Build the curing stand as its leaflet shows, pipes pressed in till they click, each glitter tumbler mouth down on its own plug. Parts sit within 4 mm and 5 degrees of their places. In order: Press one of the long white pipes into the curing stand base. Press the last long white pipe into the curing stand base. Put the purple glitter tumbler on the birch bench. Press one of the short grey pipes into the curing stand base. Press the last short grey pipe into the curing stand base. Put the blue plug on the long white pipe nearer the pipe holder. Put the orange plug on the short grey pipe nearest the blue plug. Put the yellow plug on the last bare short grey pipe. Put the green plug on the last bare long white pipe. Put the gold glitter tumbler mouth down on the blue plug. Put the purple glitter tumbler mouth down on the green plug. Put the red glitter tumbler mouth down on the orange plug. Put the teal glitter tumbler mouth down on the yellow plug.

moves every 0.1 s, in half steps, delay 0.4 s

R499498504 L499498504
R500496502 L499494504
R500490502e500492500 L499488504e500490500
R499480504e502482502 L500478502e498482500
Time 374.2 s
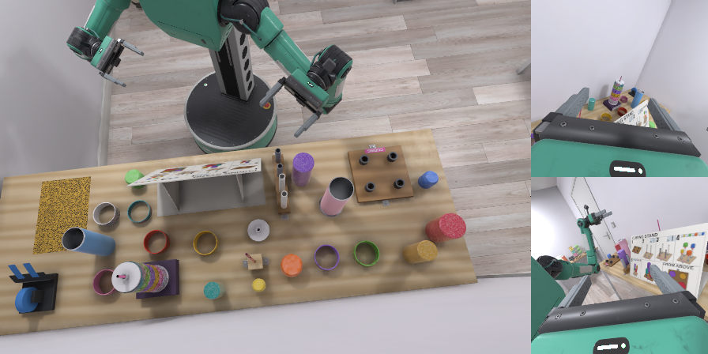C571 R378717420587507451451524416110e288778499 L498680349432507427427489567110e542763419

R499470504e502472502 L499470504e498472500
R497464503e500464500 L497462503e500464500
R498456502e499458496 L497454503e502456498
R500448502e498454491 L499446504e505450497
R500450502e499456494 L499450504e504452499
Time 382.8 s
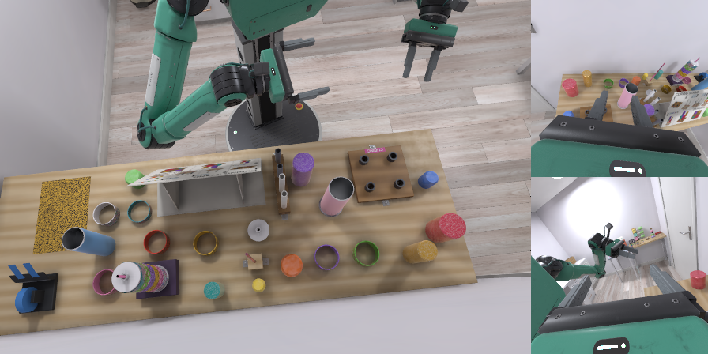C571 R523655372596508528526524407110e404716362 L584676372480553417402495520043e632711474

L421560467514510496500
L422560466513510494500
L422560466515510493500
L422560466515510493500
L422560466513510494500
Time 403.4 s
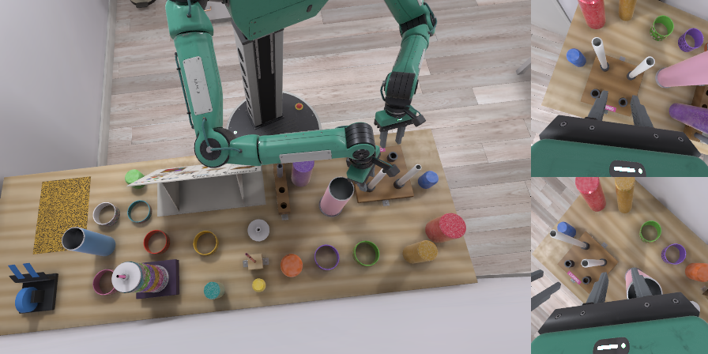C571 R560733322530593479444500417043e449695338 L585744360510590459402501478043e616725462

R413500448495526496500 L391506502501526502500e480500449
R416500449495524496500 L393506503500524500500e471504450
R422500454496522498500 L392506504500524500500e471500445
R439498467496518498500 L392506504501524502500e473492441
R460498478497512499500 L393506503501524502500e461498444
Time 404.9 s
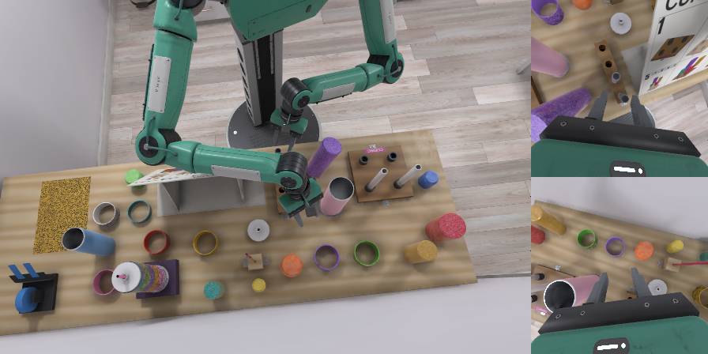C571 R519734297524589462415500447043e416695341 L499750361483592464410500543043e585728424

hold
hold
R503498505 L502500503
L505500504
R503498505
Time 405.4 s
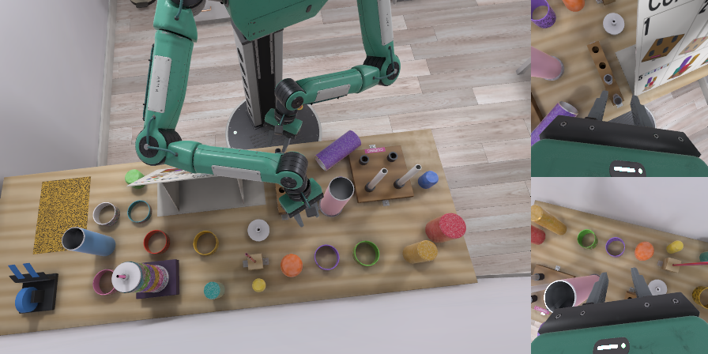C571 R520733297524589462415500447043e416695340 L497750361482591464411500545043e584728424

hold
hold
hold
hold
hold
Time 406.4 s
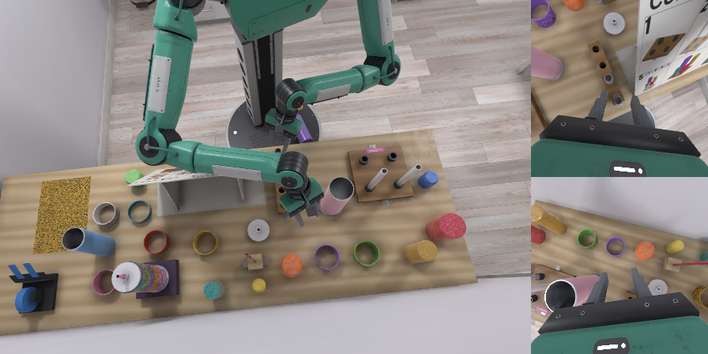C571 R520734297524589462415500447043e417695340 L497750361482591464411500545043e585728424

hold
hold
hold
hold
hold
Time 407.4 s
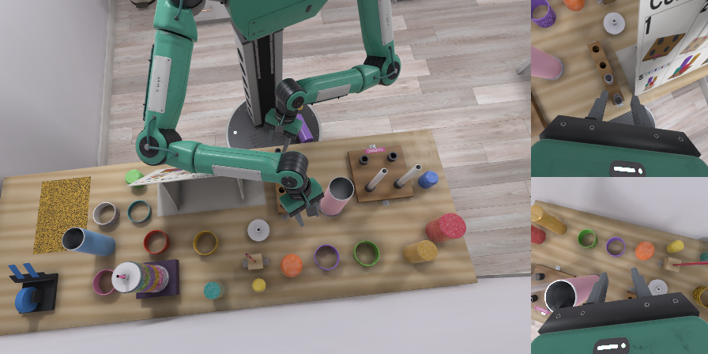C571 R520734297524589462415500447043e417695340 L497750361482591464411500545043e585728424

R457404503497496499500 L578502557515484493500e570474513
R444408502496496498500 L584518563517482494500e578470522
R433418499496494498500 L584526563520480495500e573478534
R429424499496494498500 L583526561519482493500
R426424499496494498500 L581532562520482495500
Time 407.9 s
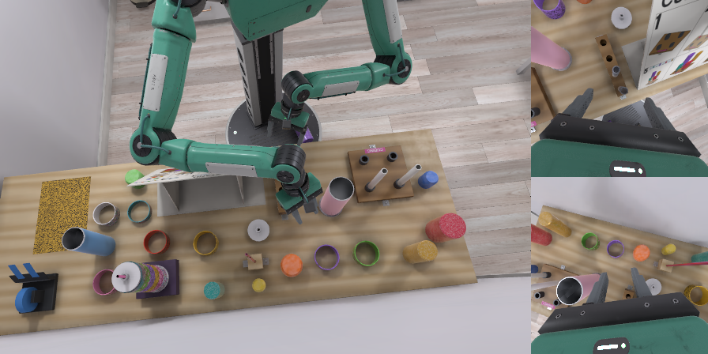C571 R516717297526589461416500445043e411687338 L507745367487594468407500538101e597720422

R425422500496494498500 L580534564520480495500
R427424501496492498500 L573540565518480496500
R426424499496492498500 L567546566520480497500
R426424499496494498500 L562552565521480499500
R427426501498494497500 L555558565521480499500
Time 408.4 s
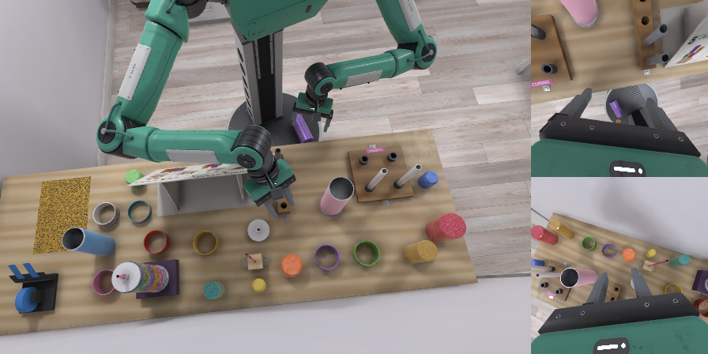C571 R498697296529587460419500441043e396678341 L528752383496598483403500522101e612718433

R426426499498494497500 L547566567521480499500
R426424499496494498500 L538570566521480499500
R427424501496494498500 L530574564521480499500
R432428500496494498500 L520578563519482500500
R446444501496494498500 L511582559518482503500
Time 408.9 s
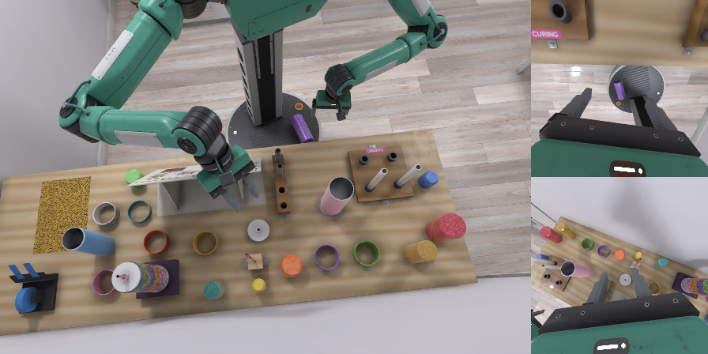C571 R478676295535584459423500436043e379667349 L546766401499600501400499503101e623717453

R465462501 L504584556517482504500
R484482501 L499588552515484502500
R497494502 L493586549514484503500
L487588548514484503500
L486586546512486504500
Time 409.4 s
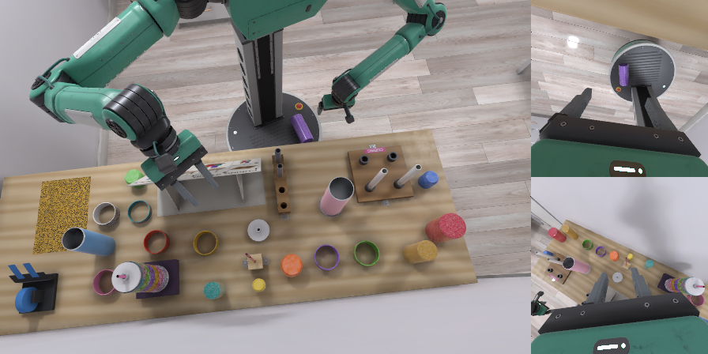C571 R458657294540582459428500431043e366658359 L553790419496598522402500482101e623720470

L486584546512486504500
L487580543512486504500
R502498503 L491560534509490504500
L493540523505492504500
L497518511501496502500
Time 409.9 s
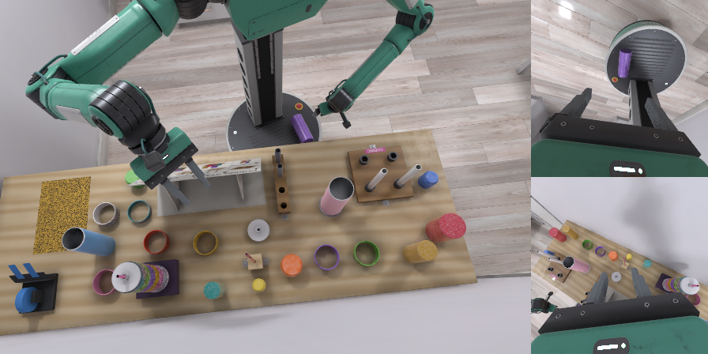C571 R456656294539582459428500431043e366657359 L551815433488593534405500468101e615727475

hold
hold
hold
hold
L501500502
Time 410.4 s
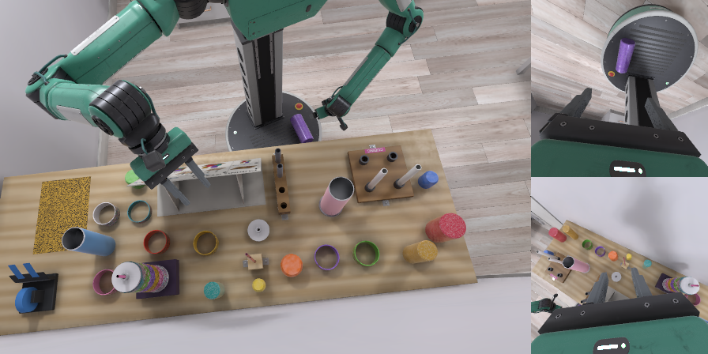C571 R456656294539582459427500431043e366657359 L549827439483591539408500461101e611730477

hold
L500500500
L500500500
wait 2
R502500503 L501502502
R502506503e502510499 L501508502e501506494
R500514504e502520499 L499516503e501516494
R499524503e503530498 L501524502e501528497
R501532502e503538498 L501534502e501536497
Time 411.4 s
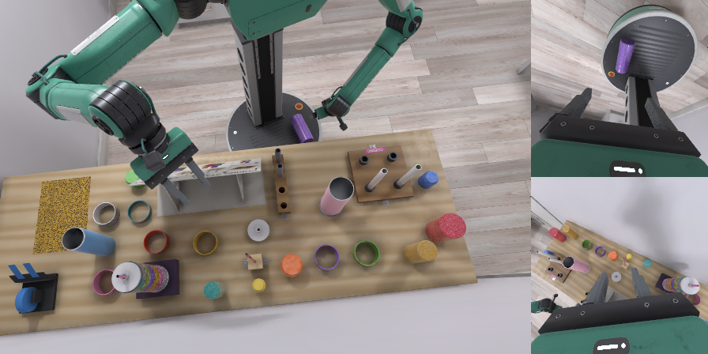C571 R456656294539582459427500431043e366657359 L549828439483591539408500461101e611730477

R502540503e502542499 L499542503e499542498
R502546503e498544501 L498548501e496546498
R500550504e499546503 L501550502e493546497
R500542504e500542500 L501544502e496542498
R500538504e502540499 L499540503e499540498
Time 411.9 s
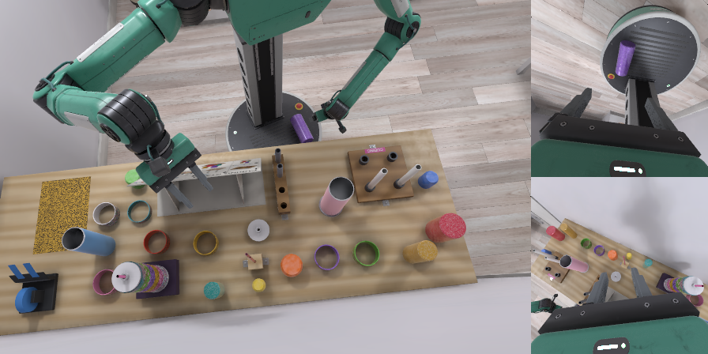C571 R456663294539582459427500431043e366663359 L549835439483591539408500461101e612735476

R500534504e502540496 L501534502e502538499
R501534502e503542498 L501536502e501540497
R501536502e503542498 L500540500e499540498
R500538504e502542499 L500540500e499542498
R500538504e502542499 L501540502e499542498
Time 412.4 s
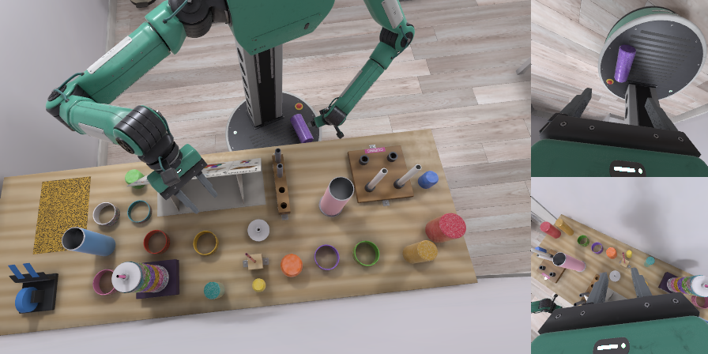C571 R456676294539582459427500431043e365675359 L549848439483591539408500461101e611747476

R502536503e503542498 L501538502e500540500
R502538503e502542499 L499538503e499540498
R501538502e502542499 L501538502e501540497
R499538503e502542499 L501540502e499540498
R500536504e502540499 L501538502e499540498
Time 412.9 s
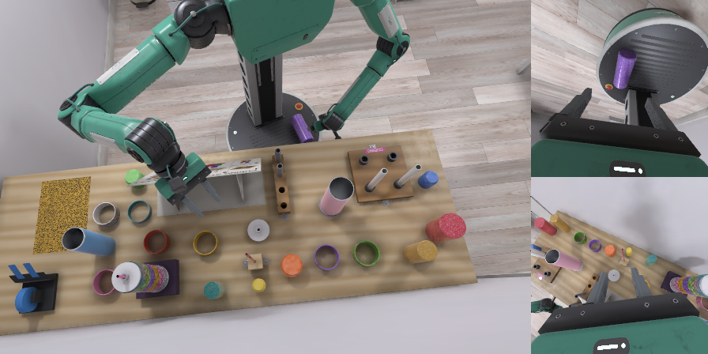C571 R456687294539582459427500431043e365686359 L549859439483591539408500461101e611759476

R502536503e502540499 L500538500e499540498
R502534503e502540496 L501536502e502540499
R501538502e503544498 L499538503e500542500
R499538503e503544498 L501540502e499542498
R500536504e502542499 L500540500e499540498
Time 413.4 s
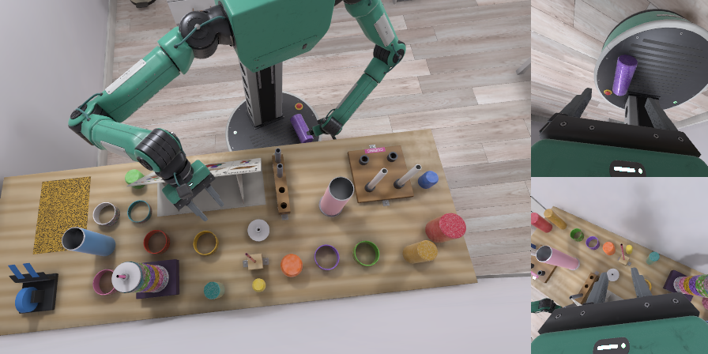C571 R456699294539582459427500431043e365699359 L549871439483591539408500461101e611772476

R502536503e502540499 L500538500e499540498
R501538502e502540499 L499538503e499540498
R501536502e502540499 L501538502e499540498
R500536504e502542499 L500538500e499540498
R500530504e504542495 L500532500e502538499
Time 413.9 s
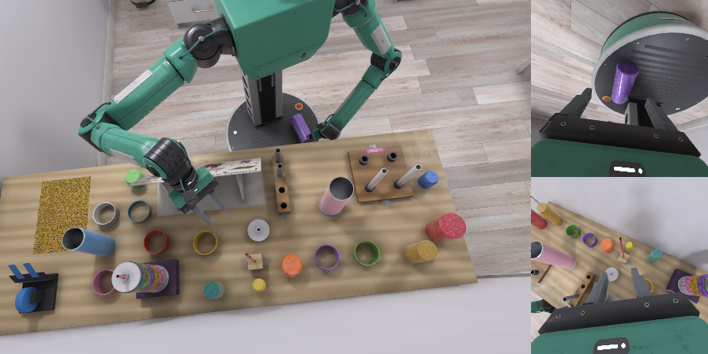C571 R456709294540582459427500431043e365709359 L549881439483591539408500461101e611781476

R501522502e507538493 L501524502e506534501
R501514502e504524495 L501514502e504522500
hold
L501502502
hold
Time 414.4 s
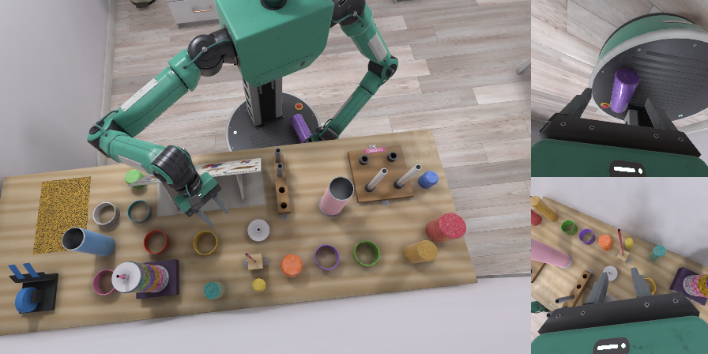C571 R456720294539582459427500431043e366721359 L549892439483591539408500461101e611794476

hold
hold
L495510503507500503500
L490522506513500506500
L484536508521500508500
L480548510529502513500
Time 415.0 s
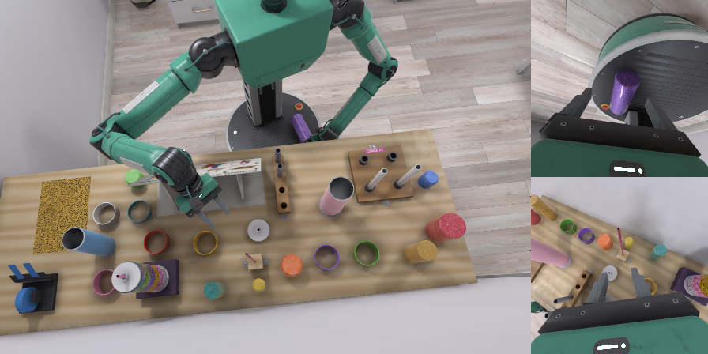C571 R456721294539582459427500431043e366722359 L549893439483591539408500461101e612795476

L475554513532502513500
L475554516531500511500
L476552522525500510500
L479550530516502507500
L483546537507502503500
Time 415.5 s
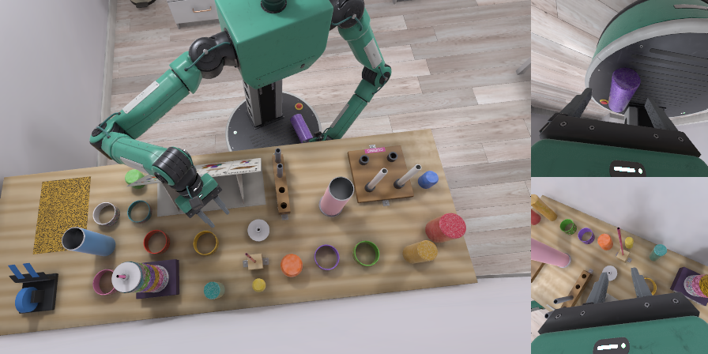C571 R456721294539582459427500431043e366722359 L545902441477580556408500462101e600801467

L484540538503500501500
L484534536
L488530531
L493522523
L495512515
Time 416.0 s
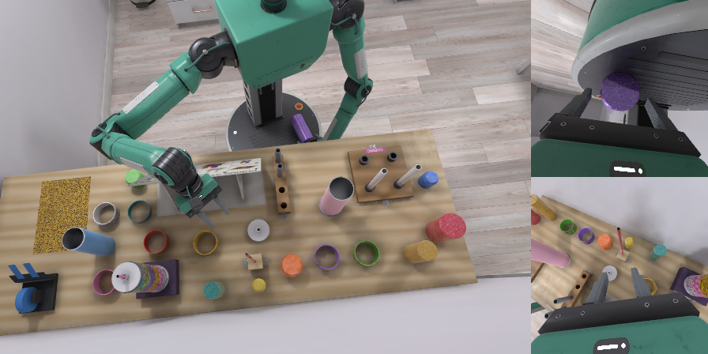C571 R456721294539582459427500431043e366722359 L539915448472567569407500462101e586807461

L495506508
L499502503
hold
L500498500500500500466
hold
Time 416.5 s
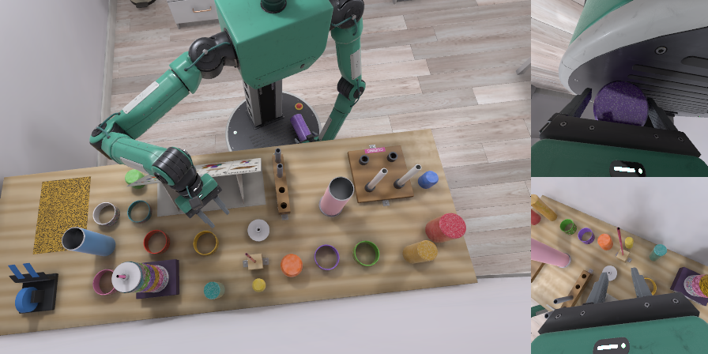C571 R456721294539582459427500431043e366722359 L536922455472567569407500462101e579809462

L500500500
hold
hold
hold
R502496503 L501498502498500501492
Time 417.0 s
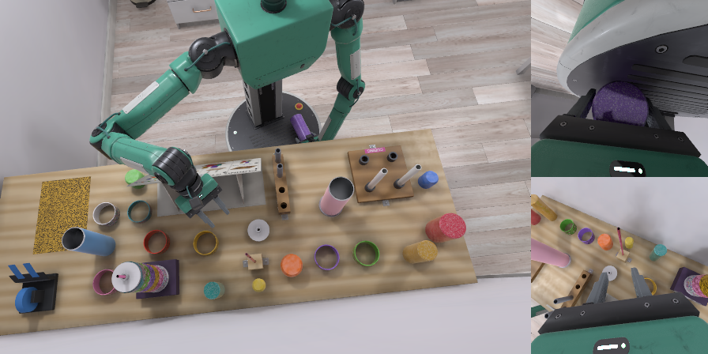C571 R456721294539582459427500431043e366722359 L536922455472566569407500462072e579809462

R502490503e502494499 L501492502e502492503
R502480503e500484500 L500482500e498482501
R499470503e500474500 L500472500e496472498
R499464503e500466500 L500462500e499464498
R502456503e502460499 L500454500e503460501
R502448503e504460495 L500450500e508458502
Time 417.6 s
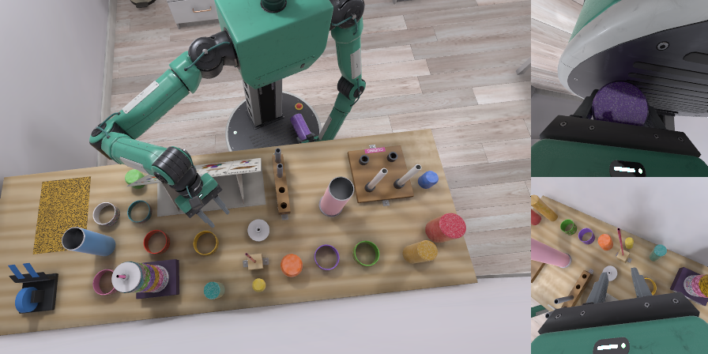C571 R457719294539582459427500431043e366721358 L536920455472567569407500462072e579807462

R502448503e506462494 L501450502e509458504
R501456502e503462498 L501456502e503460501
R501458502e500462500 L501458502e499460498
R499458503e500462500 L501458502e498460497
R500458504e500462500 L500458500e499460498
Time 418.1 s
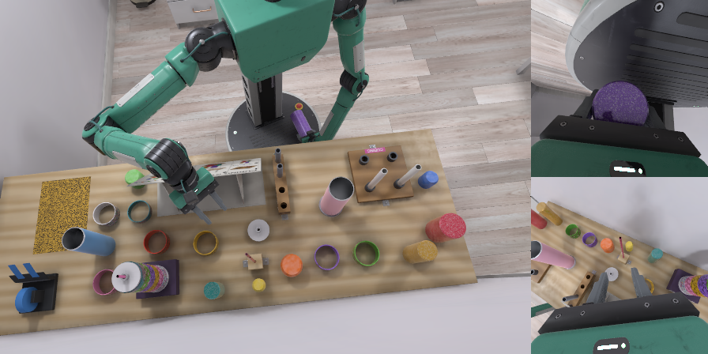C571 R456708294540582458427500431043e367712358 L536909455472567569407500462072e581798463

R502460503e500462500 L500460500e496462498
R502458503e502462499 L501458502e499460498
R502458503e500462500 L501460502e498460497
R500460504e500462500 L500462500e495462496
R499458503e502462499 L500460500e499462498
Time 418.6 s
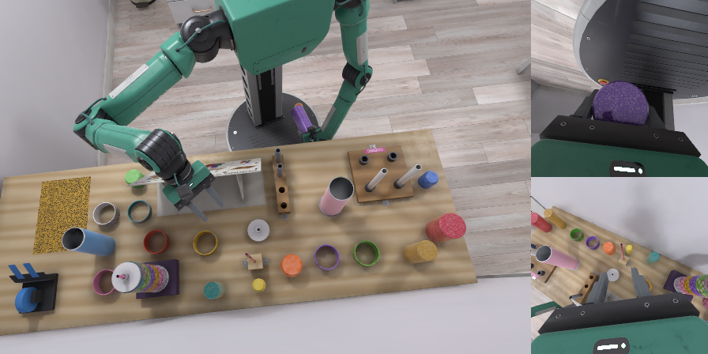C571 R456695294539582459427500431043e367699358 L536897455472567569407500462072e581785464

R501458502e502464499 L501458502e500462500
R502462503e502464499 L501462502e496462498
R502460503e502464499 L501460502e498460497
R500456504e502460499 L500456500e501458497
R500460504e500460500 L500460500e498460497
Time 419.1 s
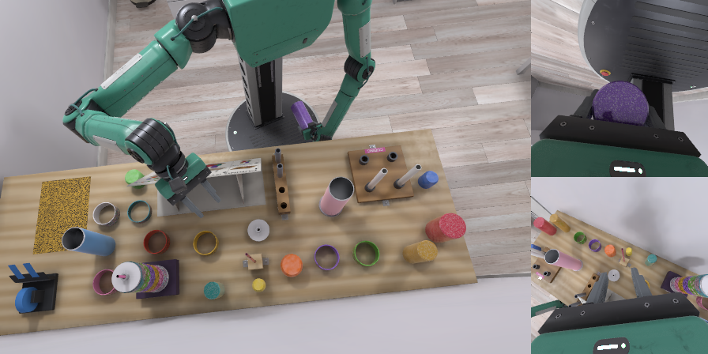C571 R456684294539582459427500431043e367688358 L536886455472567569407500462072e581774464

R502460503e500462500 L499462503e496462498
R502458503e502462499 L501460502e499460498
R502456503e502462499 L501456502e501460497
R502458503e502462499 L501458502e499460498
R501456502e502460499 L500458500e499460498
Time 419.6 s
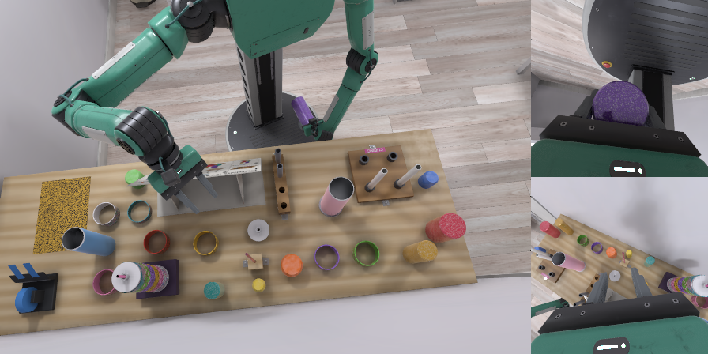C571 R456675294539582459427500431043e367679358 L536876455472567569407500462072e581765463

R499458503e502462499 L500460500e498462497
R500460504e500464500 L501460502e498462497
R502464503e498464501 L501464502e492462495
R502470503e498464504 L501470502e485462491
R500480504e498474504 L499478503e488474491
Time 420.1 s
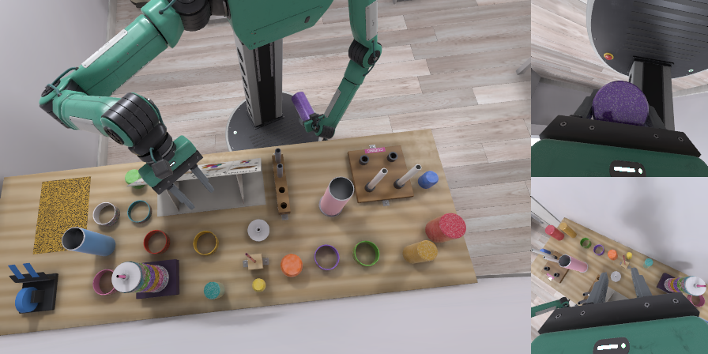C571 R456662294539582459427500431043e367665358 L536864455472567569407500462072e581752463

R500488504 L501488502e495488496
hold
hold
L510482496496504498500
L521462492492508495500
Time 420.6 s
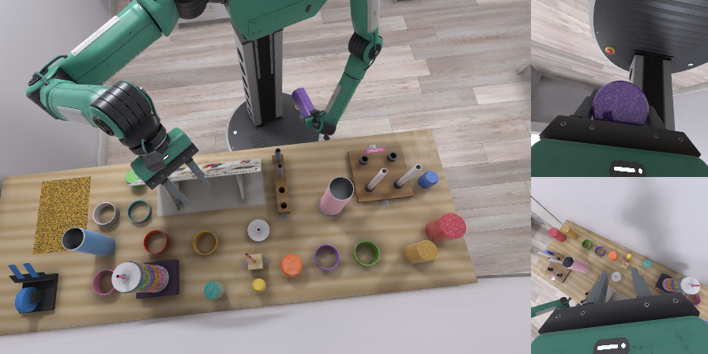C571 R456656294539582459427500431043e366657359 L536857455472567569407500462072e579744462

L536440487485514495500
L546420483481520496500
L551410480478522495500
L551408475476522496500
L544408473476522496500
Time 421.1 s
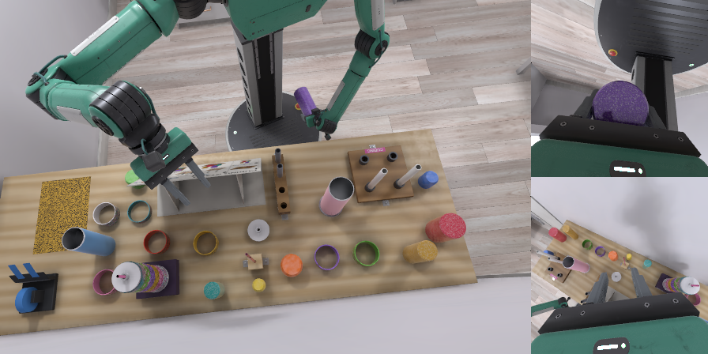C571 R456656294539582459427500431043e366657359 L540850453478573565405500468072e590741466

L539406468475522497500
L532410464476524499500
L527410457476524499500
L518410449475524501500
L509410443473524503500
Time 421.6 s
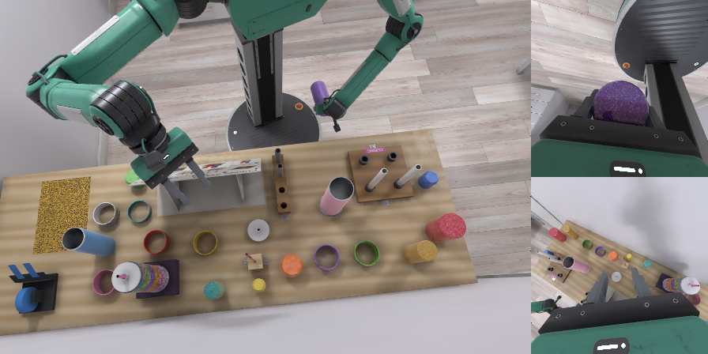C571 R456656294539582459427500431043e366657359 L553825445495587548401500489072e614728472

L496416437473522503500
L485422434476522503500
L475424426477522505500
L469430423480520505500
L464432423480520505500
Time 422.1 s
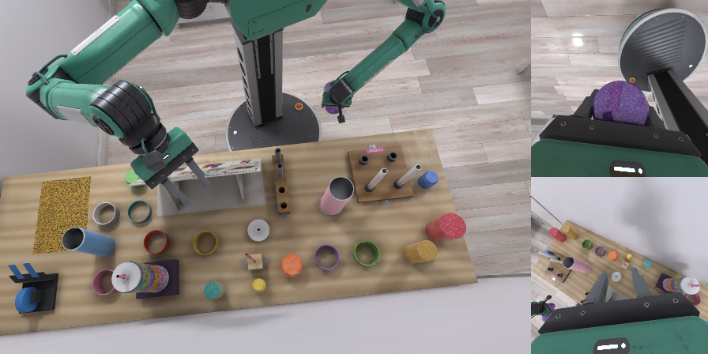C571 R457656294539582459427500431043e366657359 L557800430503597525401500513072e625718470

L461432423478520507500
L460434424479520508500
L460434424479518508500
L461434426480518510500
L460432424480520510500
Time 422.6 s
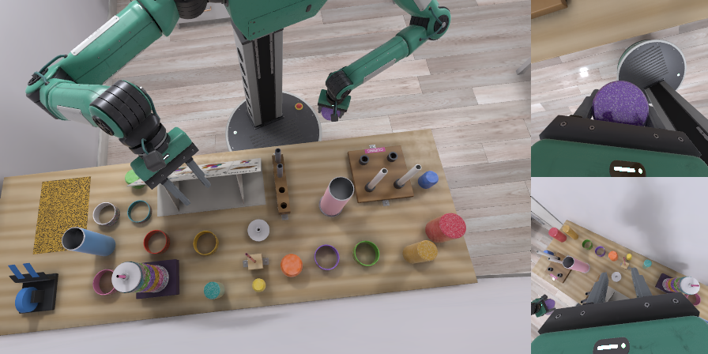C571 R456656294539582459427500431043e366657359 L549783410502600505405500531072e625716460

L460432424480520510500
L462436424480518513500
L466444420479518515500
L472452416476516518500
R502496503 L483470419474512519500
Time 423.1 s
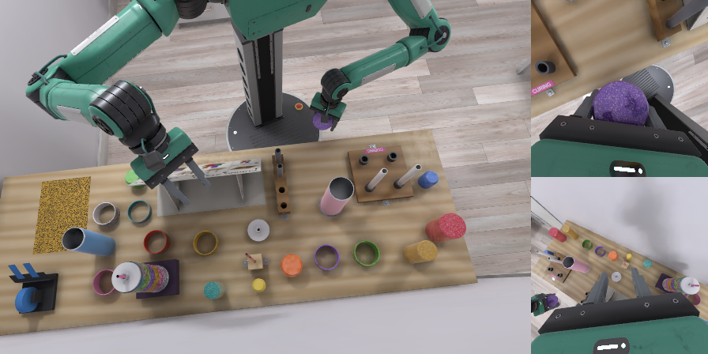C571 R456656294539582459427500431043e366657359 L538764388493599486412500548072e622715445

L493486420472510520500
L506506426472506522500
L516524436472502522500e510508531
L521536447475500520500e507510531
L519540458481498514500e501512525
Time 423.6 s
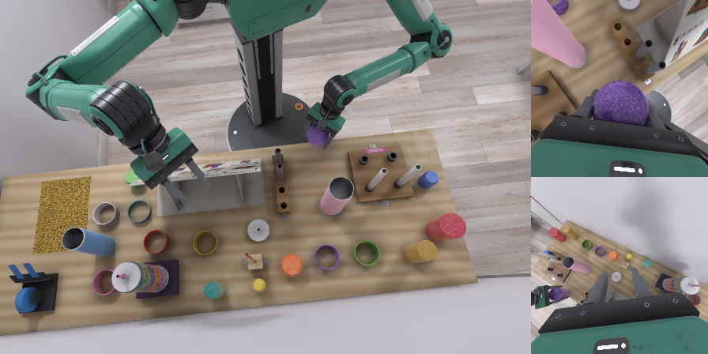C571 R456656294539582459427500431043e366657359 L530753365474591467421500561072e620711436

L514538477489498509500
L507532493496500505500
L504520502498500501500
hold
L502498503
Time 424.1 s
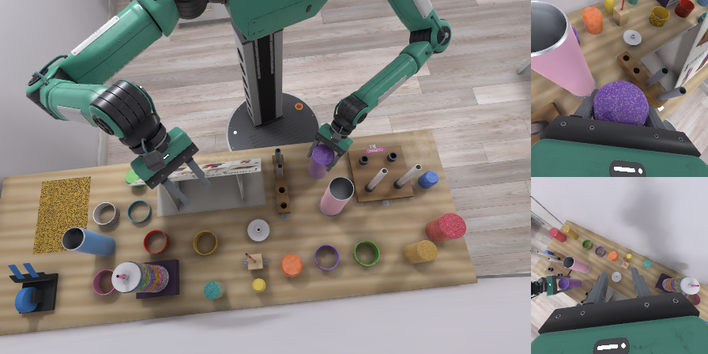C571 R457656294539582459427500431043e366657359 L533761349459576449422500563072e621714442

hold
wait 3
L500496504
hold
hold
hold
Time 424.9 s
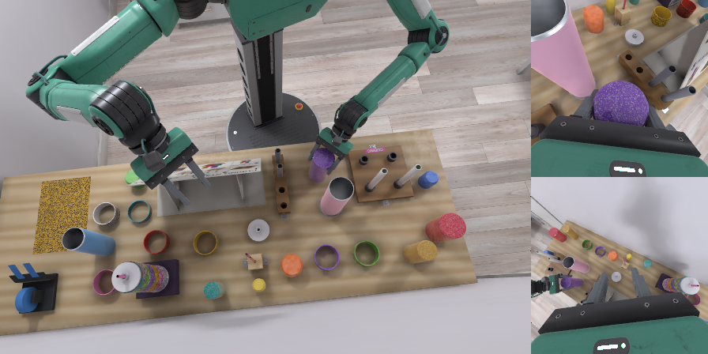C571 R456656294539582459427500431043e366657359 L534764348458575449422500563072e621715444

hold
L502500503
L502502503
L501502502
L499502503
L500504504
L502504503
L502506503
L501508502
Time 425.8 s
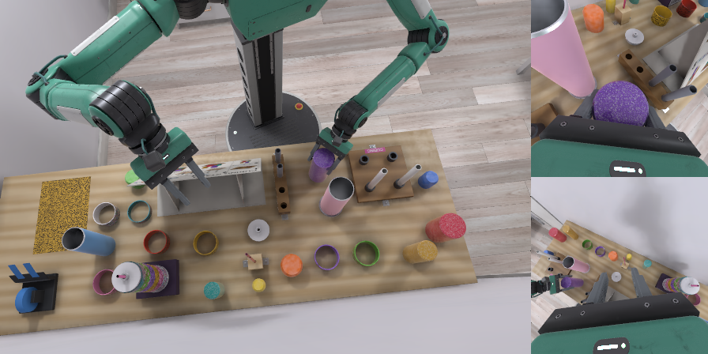C571 R456656294539582459427500431043e366657359 L534765348458575449422500563072e621715444

L499508503
L502496503
L502496503
hold
hold
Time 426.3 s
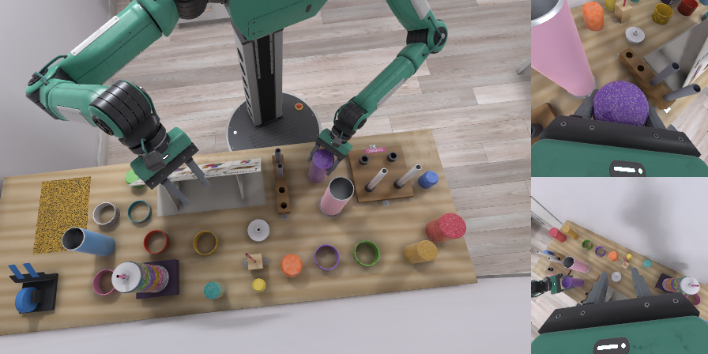C571 R456656294539582459427500431043e366657359 L534767348458575449422500563073e620716444

hold
hold
L499500503
L501504502498500501518
hold
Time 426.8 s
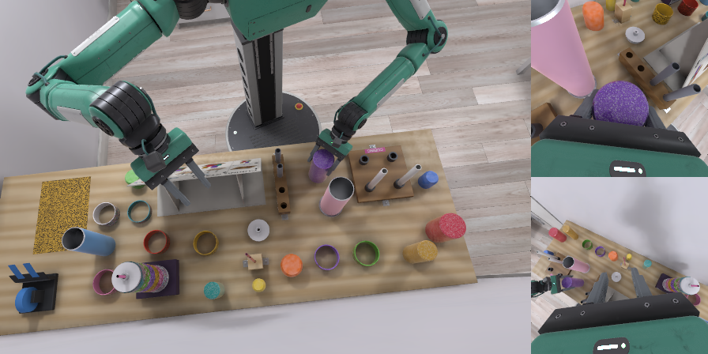C571 R457656294539582459427500431043e366657359 L534767348458575449422500563072e620716444

hold
L499500503500500500500
L499496503
L500482504
L502464503
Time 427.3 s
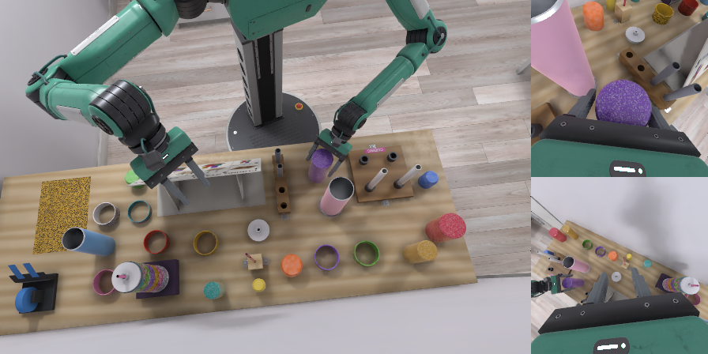C571 R456656294539582459427500431043e366657359 L534768348458575448422500563090e620716445

L502438503
L496416505502498499460
L474416511505496497460e497484464
L449434520509492492463e475498449
L429464526513490490500
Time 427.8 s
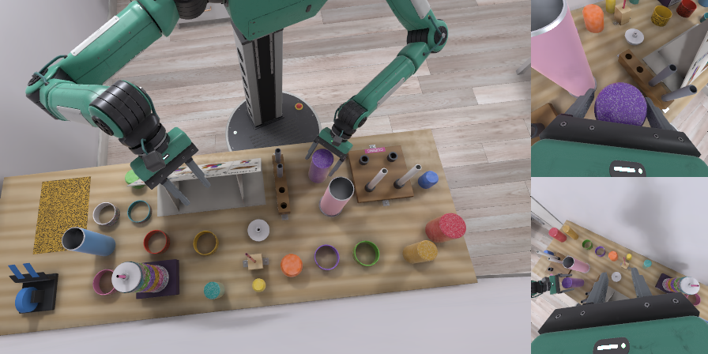C571 R456656294539582459427500431043e366657359 L534762349458575448422500563090e622714444

L416492531516488488500
L412512533518486487500
L414522532519484488500
L417532533517486489500
L426538529515488490500
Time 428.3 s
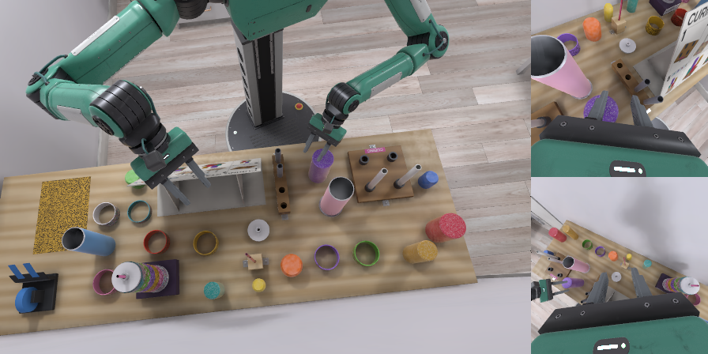C571 R456656294539582459427500431043e366657359 L521746353466581452418500557043e612716431

L452536521510492494500
L480530513
L494518506
L500504504501500502500
hold
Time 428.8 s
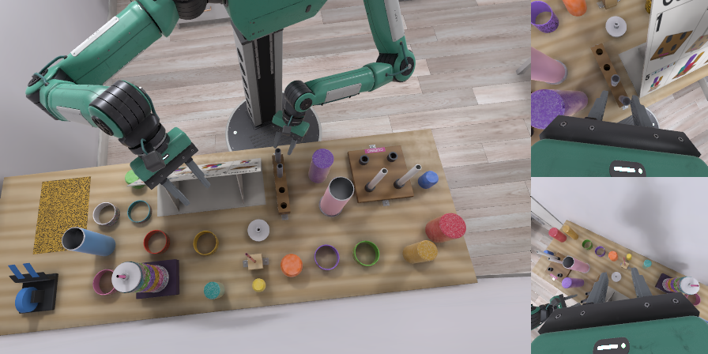C571 R456656294539582459427500431043e366657359 L500753360480590462412501547043e592723422

L501498502500500500500
hold
hold
L499512503
L499528503
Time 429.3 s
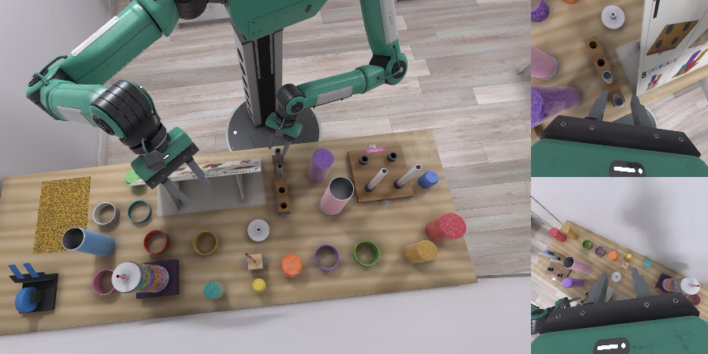C571 R457656294539582459427500431043e366657359 L497758361481591463411500545043e589725423

L498546504
L498558501
L500556500
L500550504
L500534504
